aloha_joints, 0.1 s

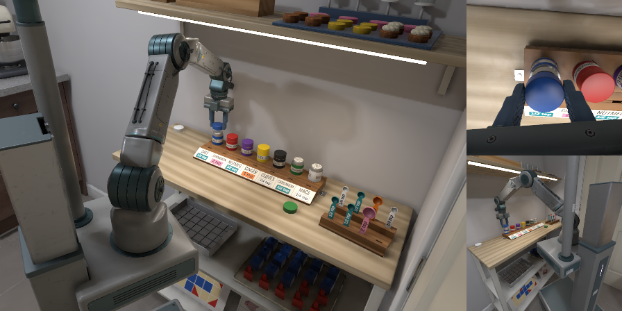R joints -49 41 -16 79 12 62 -1, 526 377 955, 1 0 -100, 54 -84 0, 45. Torso joints 496. Base. Camera -134 -684 1544, 50 71 -50, 84 -55 6
[-0.857, 0.711, -0.282, 1.377, 0.202, 1.076, -0.023, 0.41, 0.496, 0.000, 0.000, 0.000]

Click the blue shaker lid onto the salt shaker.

[-0.857, 0.713, -0.282, 1.382, 0.202, 1.069, -0.024, 0.32, 0.496, 0.000, 0.000, 0.000]
